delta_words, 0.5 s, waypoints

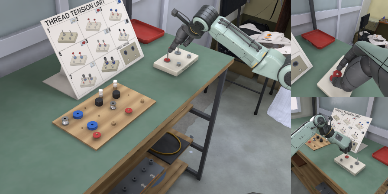R 148 615 1198, -45 88 15, 32 1 95, 11, tips 20 34 149, 21 75 150, 8 53 86, -13 49 77. Camera 721, 3 59 81, 100 -6 0

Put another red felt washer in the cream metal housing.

R right 37 down 2 away 84 tipaway 1 cw 8 close 3t500502499i500498500m500500500r500500501
